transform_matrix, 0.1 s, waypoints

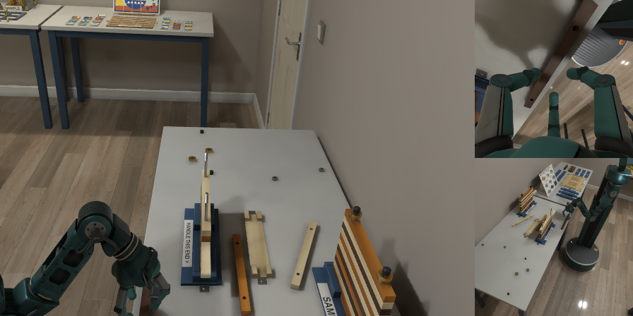R 166 -337 69, 0 0 -100, 6 100 0, 50, tips 0 -33 153, 29 16 152, -29 17 153. Base. Camera -559 -409 864, 85 -15 -50, -14 -99 6
matrix: -0.998 0.056 0.003 0.166 0.056 0.998 -0.003 -0.337 -0.003 -0.003 -1.000 0.069; gripper: 0.050; thumb: 0.000 -0.033 0.153; index: 0.029 0.016 0.152; middle: -0.029 0.017 0.153
base: 0.000 0.000 0.000

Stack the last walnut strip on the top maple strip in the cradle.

matrix: -0.999 0.046 0.000 0.166 0.046 0.999 -0.015 -0.337 -0.001 -0.015 -1.000 0.069; gripper: 0.049; index: 0.029 0.017 0.152; middle: -0.028 0.016 0.152
